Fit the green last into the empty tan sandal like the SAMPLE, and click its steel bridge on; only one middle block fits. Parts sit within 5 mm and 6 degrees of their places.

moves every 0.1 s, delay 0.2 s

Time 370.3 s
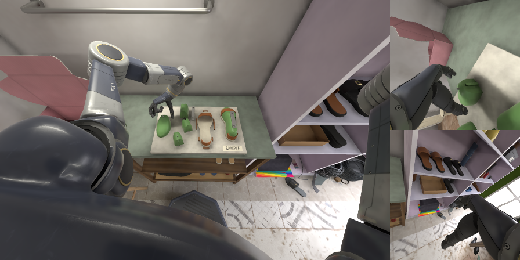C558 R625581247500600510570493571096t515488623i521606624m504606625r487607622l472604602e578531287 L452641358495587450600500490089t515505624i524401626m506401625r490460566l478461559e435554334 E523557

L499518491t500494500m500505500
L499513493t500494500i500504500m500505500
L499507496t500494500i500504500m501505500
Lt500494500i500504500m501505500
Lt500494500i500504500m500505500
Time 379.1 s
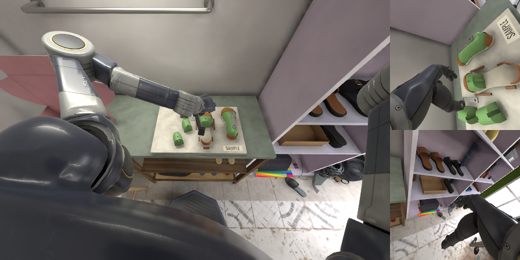C558 R625581247500600510570493571096t515488623i521606624m504606625r487607622l472604602e578531288 L504624352475588541414499450063t516490624i523412626m507413625r490460566l478461559e422547328 E523557

L488502494499465499500l501501500
L488503494499465499500
L488503494500466499500
Re499501500 L487503494500466499500e523503505
L487503494500466499500e523487504
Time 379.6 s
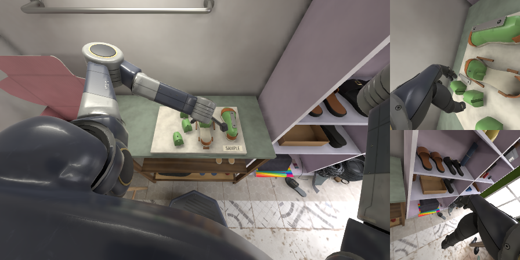C558 R625581247500600510570493571096t515488623i521606624m504606625r487607622l472604602e578531288 L497625347459590516462499407067t515494624i523412626m507411625r490460567l479461560e435555334 E523557

L487501494500466499500e523480502
L487501494500466499500e521478500
L486502494501466499500e517479499
L486502493501466498500e512480498
L485502493501466498500e509481497
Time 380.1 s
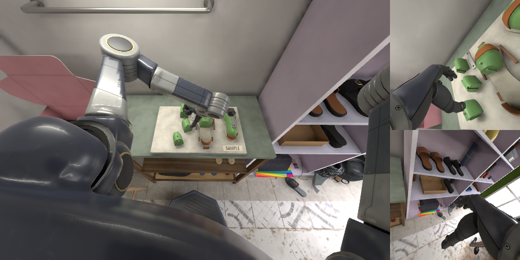C558 R625581247500599510570493571096t515488623i521606624m504606625r487607622l472604602e578531287 L490626343460591488526499403067t515494624i523412626m507411625r490460567l479461560e447549335 E523557

L485502493501466499500e504489498
L485502493501466499500e501492498
L485502493501466499500
L485502493501466499500
L485502492501467499500
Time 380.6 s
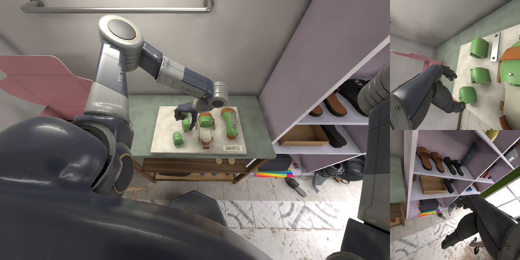C558 R625581247500599510570493571096t515488623i521606624m504606625r487607622l472604602e578531287 L483628339477592469579500439067t515494624i523412626m507411625r490460567l479461560e451540334 E523557

L485502492502467500500
L485502492502469500500
L487502492501472500500
L490501493501476500500
L492501495501481500500
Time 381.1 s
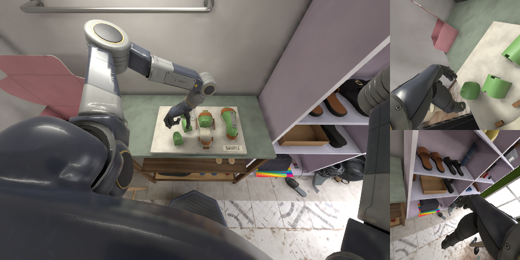C558 R625581247500599510570493571096t515488623i521606624m504606625r487607622l472604602e578531287 L477629335499594465600500498067t515494624i523412626m507411625r490460567l479461560e440543333 E523557

L494501496500487500500
L496500497500492500500
L498499498500496500500
hold
hold
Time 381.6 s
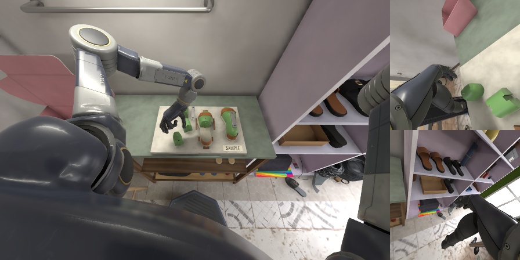C558 R625581247500599510570493571096t515488623i521606624m504606625r487607622l472604602e578531287 L473630332511594467595500530067t515494624i523412626m507411625r490460567l479461560e433545332 E523557

L501515495
L503531491
L503536490
L502533491t500495500i500504500m500504500
L502526492m500505500
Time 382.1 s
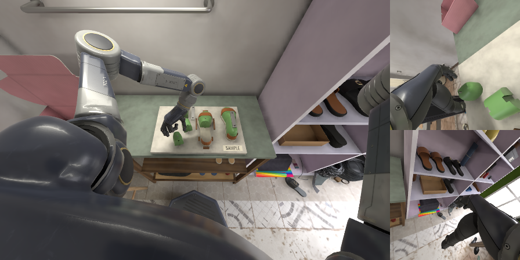C558 R625581247500599510570493571096t515488623i521606624m504606625r487607622l472604602e578531288 L474639330511594467595500531067t515494624i523412626m507411625r490460567l479461560e435551333 E523557

L501518494t500495500i500504500m500505500
L500509496t500495500i500505500m500505500
Lm500505500
Lt499496500i500505500m500505500
Lt499496500i500505500m500505500
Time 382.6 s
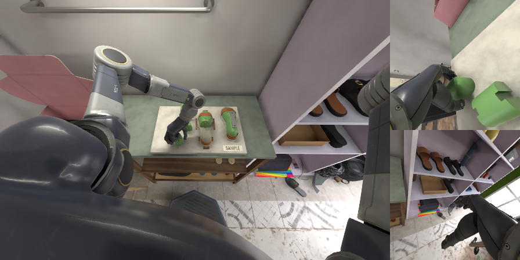C558 R625581247500600510570493571096t515488623i521606624m504606625r487607622l472604602e578531287 L475649327511594467595500531056t516488624i523417626m507417626r490460567l479461560e437557334 E523557

Lt500496500i500505500m500505500
Lt500496500i500505500m500505500
Lt500499500i500501500m500501500
Lt501487498i500505499m500505498r500500498l500499499
Lt502475495i499511498m499511497r500500497l500500497
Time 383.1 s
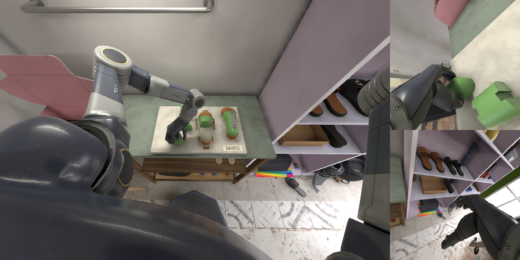C558 R625581247500599510570493571096t515488623i521606624m504606625r487607622l472604602e578531287 L475649327511594467595500531045t515485625i523424626m507425626r490460567l479461560e437557334 E523557

Lt503468491i499515497m499515495r500500497
L500497500r500500497l501500497
L501485500500503501500t502468491i499517496m500517495r500500497
L503474500500508501500t502469491i498518496r500500497l501499498
L505475500500513500500r500500497l500500498
L507482500500518500500
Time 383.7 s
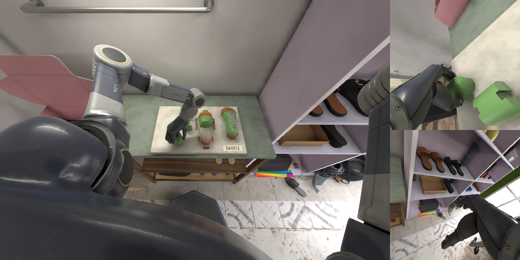C558 R625581247500600510570493571096t515488623i521606624m504606625r487607622l472604602e578531287 L475645327509594467596501528042t515482624i524425625m507425625r490460562l479461555e438553334 E523557

L510488501500524500500m499516495r500499497l500500498
L512491502500529500500
L513494502500532500500
L514496501500533499500i499517496r499499498l500499499
L514498501500533499500
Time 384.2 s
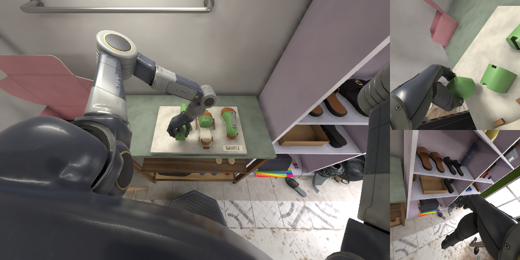C558 R625581247500600510570493571096t515488623i521606624m504606625r487607622l472604602e578531287 L479637328496594466600500491042t515482624i523425625m507425625r491459558l479460553e445548335 E523557

L513499501501533500500
L513500500501533500500r500498499l500499499
L513500500500534500500
L513499501500534500500
L512499501500533499500
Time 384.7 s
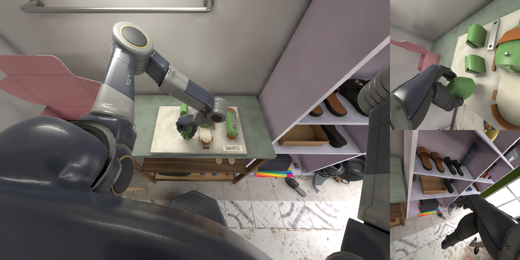C558 R625581247500600510570493571096t515488623i521606624m504606625r487607622l472604602e578531287 L486637330477594475574500433042t515482624i524425625m507425625r490458556l478459551e456544335 E523557

L512499500500533499500
L512499500500533500500
L512500500500533500500
L511500500500533500500e493497500
L511499500500534499500e484501501
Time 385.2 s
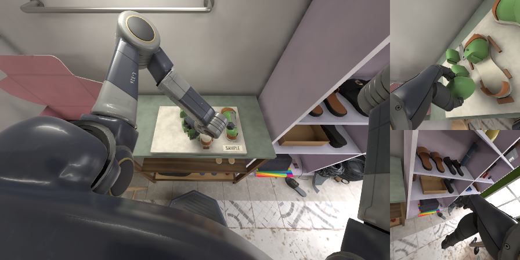C558 R625581247500599510570493571096t515488623i521606624m504606625r487607622l472604602e578531287 L493637332466594493519499402042t515482624i524425625m507425625r490457556l478459551e461539334 E523557

L511500500500534499500e484496500
L510500500500533499500e484492498
L511499500500533499500e475497499
L511499501500533500500e465504500
L510499501500533500500e457509499
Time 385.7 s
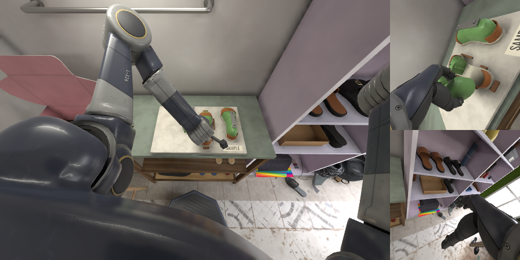C558 R625581247500599510570493571096t515488623i521606624m504606625r487607622l472604602e578531287 L501637333470594517450499414042t515482624i524425625m507425625r490457556l478459551e452536333 E523557

L510499501500534499500e453512496
L510500502500533499500e454511494
L509499502500531499500e461511491
L508499502499528499500e470506491
L507499502500523499500e482502493
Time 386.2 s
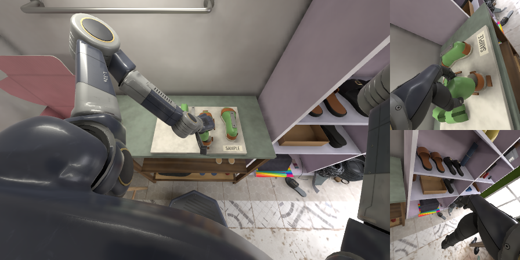C558 R625581247500599510570493571096t515488623i521606624m504606625r487607622l472604602e578531287 L507637335483594530411499455042t515482624i524425625m507425625r490457556l478459551e434540331 E523557

L506499501500518499500e492497496
L504499501500513500500e498495498
L502499501500509500500e501495499
L501499499
Lt504468491i498517496
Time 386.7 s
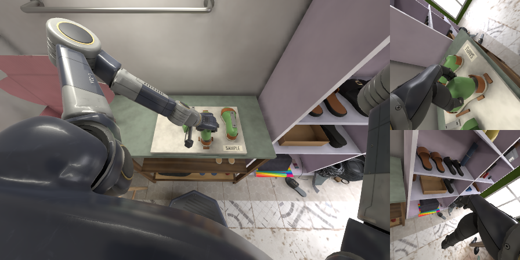C558 R625581247500599510570493571096t515488623i521606624m504606625r487607622l472604602e578531287 L511637336497594534400499494042t515482624i524425625m507425625r490457556l478459551e425541328 E523557

hold
hold
hold
hold
L500500499500501500500
